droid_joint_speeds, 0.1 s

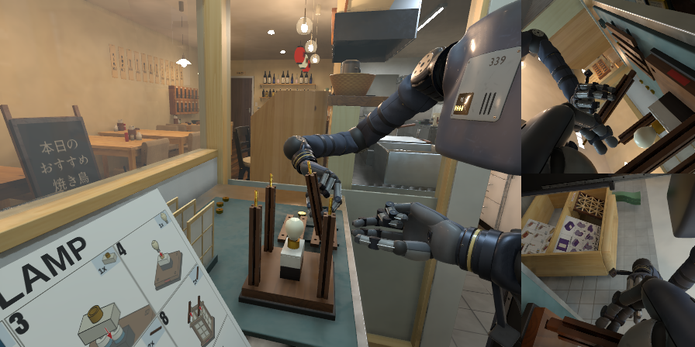R joints 26 49 -46 109 115 -70 -131, 368 -83 139, 24 70 -67, -86 48 19, 15, tips 15 30 124, 24 60 125, 7 60 126, -10 43 56, -22 42 51. L joints 46 62 -121 136 -85 -50 24, 328 92 173, 98 -20 -4, 20 98 7, 36, tips 15 -22 125, 24 -72 126, 6 -72 125, -10 -40 66, -21 -39 60. Torso joints 764. Base. Camera 482 520 380, 4 -97 -24, -100 -5 2

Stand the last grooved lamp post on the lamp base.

[0.01, -0.22, 0.00, -0.16, 0.11, -0.31, -0.67, 1.00, 0.000, 0.000, 0.000, 0.000, 0.000, 0.000, 0.000, 0.000, 0.000, 0.000, 0.000, 0.000, 0.000, 0.000, 0.000, 0.00, 0.00, 0.00, 0.00, 0.00, 0.00, 0.01, 0.63, 0.000, 0.000, 0.000, 0.000, 0.000, 0.000, 0.000, 0.000, 0.000, 0.000, 0.000, 0.000, 0.000, 0.000, 0.000, 0.000, 0.000, 0.000, 0.00]
